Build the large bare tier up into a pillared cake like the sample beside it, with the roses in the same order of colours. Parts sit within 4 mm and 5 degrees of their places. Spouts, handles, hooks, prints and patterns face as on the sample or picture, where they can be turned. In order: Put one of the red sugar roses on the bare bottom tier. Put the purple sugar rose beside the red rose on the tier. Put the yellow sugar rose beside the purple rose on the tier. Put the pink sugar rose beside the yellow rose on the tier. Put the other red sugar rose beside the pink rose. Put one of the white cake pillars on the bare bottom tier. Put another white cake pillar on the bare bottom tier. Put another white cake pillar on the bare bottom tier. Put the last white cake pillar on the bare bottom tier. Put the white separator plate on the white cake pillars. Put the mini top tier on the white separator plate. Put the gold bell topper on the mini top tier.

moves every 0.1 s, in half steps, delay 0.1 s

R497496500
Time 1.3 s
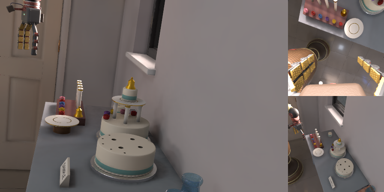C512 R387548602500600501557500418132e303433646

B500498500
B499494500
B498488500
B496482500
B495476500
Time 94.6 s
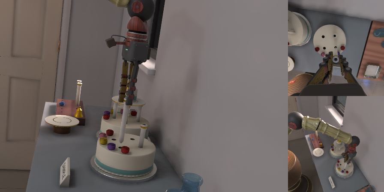C512 R495559513500600500539500408019e398457539

R499526502
R497538500
R497546500
R497550500
R496554502
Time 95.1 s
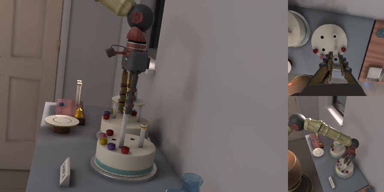C512 R496568513499600500539501408019e401460538

R497556500
R496554502
R494542500
R493528502
R493514502
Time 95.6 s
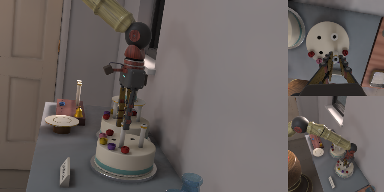C512 R496581513499600500539500408019e404464537

hold
R493510502
hold
R493510502500500500515
R496504502
R496498502
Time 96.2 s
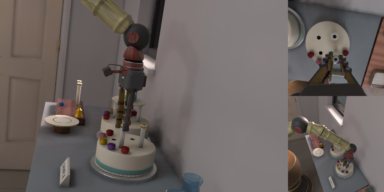C512 R496581513500600500539500408019e404464537

R496496502
hold
hold
hold
hold
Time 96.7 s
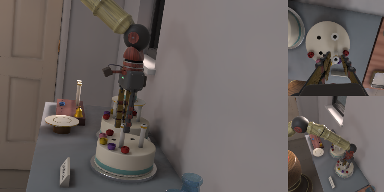C512 R495581514500600500539500408034e404464537

hold
hold
hold
R496494502
R495494503
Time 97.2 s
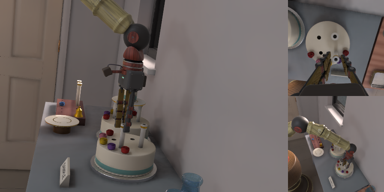C512 R495581514500600500539500408034e404464537

hold
hold
hold
R497482500
R496468502
R495456503
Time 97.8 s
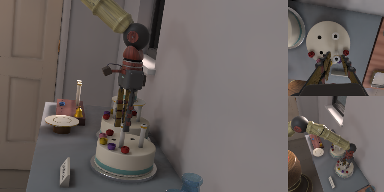C512 R495580514500600500539500408034e403463538

R490456512
R481462537
R472472566500502500500
R460486592500504500500
R454490603500504500500
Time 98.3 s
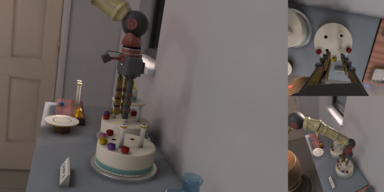C512 R492571521500600500539500408034e398457542

R450496607502504501500
R453496607502504501500
R453498607502504501500
R454496608502504501500
R451498609502504501500
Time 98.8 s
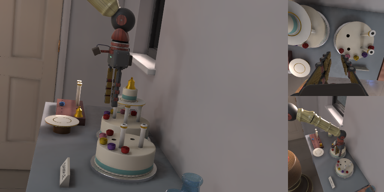C512 R480570548500600500535499406034e388450554

R451498609
R451496609501504498500
R453496607
R453498607502504501500
R453498607502504501500
